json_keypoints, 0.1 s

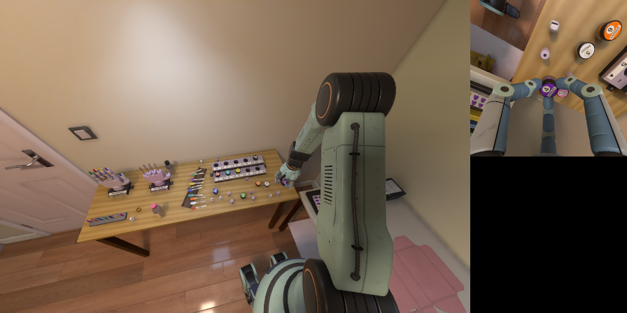R 381 -192 766, 2 -1 -100, 100 -9 2, 24, tips 0 -20 146, 18 10 146, -17 10 147. Base. Camera 46 187 1506, 61 -19 -77, -30 -95 0
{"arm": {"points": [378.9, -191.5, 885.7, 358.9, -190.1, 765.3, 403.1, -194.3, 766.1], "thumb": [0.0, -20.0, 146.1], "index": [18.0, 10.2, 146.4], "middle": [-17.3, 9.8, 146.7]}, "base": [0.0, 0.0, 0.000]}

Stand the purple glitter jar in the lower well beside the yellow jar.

{"arm": {"points": [408.0, -162.9, 897.8, 398.5, -162.0, 777.3, 428.2, -164.9, 778.6], "thumb": [0.0, -12.0, 142.5], "index": [6.7, 3.7, 140.9], "middle": [-5.9, 3.4, 141.1]}, "base": [-0.2, -0.1, 0.000]}
